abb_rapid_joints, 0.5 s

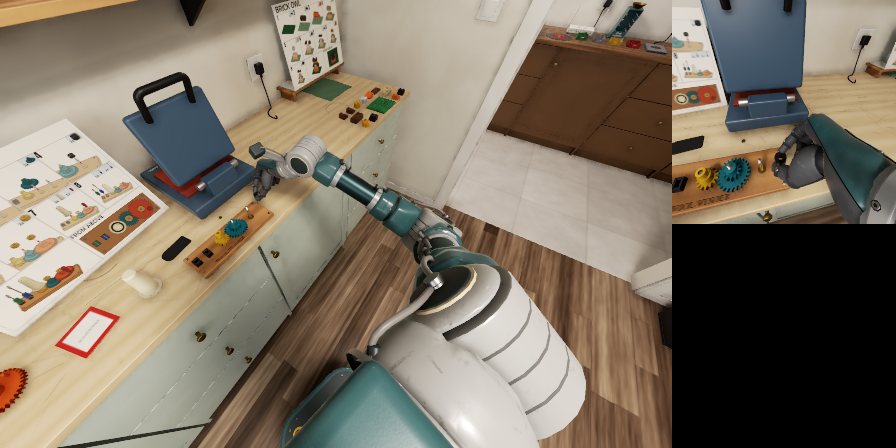R joints 27 44 -19 103 50 -62 50, 606 -199 98, 15 54 -83, 97 -24 1, 7, tips 16 31 124, 15 61 125, 7 45 65, -10 42 58, -21 41 53. Torso joints 681. Base. Camera 109 -54 574, 45 -40 -80, -66 -75 0
MoveAbsJ [26.5,44.0,-18.6,102.9,50.1,-62.1,49.5], vmax, fine, tool0;
g_MoveTo 6.5;
Set_thumb [16.0,31.4,124.2];
Set_index [15.4,61.2,125.4];
Set_middle [6.8,44.6,64.7];
Set_ring [-10.1,42.2,58.1];
Set_little [-21.4,41.1,52.7];
Set_torso [680.9];
Set_base [0.0,0.0,0.0];

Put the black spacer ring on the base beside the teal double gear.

MoveAbsJ [27.4,42.1,-20.0,103.3,47.5,-62.9,51.4], vmax, fine, tool0;
g_MoveTo 0.0;
Set_thumb [16.0,36.3,123.0];
Set_index [15.8,56.0,124.0];
Set_middle [6.7,44.8,64.7];
Set_ring [-10.2,42.2,58.0];
Set_little [-21.0,41.1,52.9];
Set_base [0.1,-0.2,0.0];
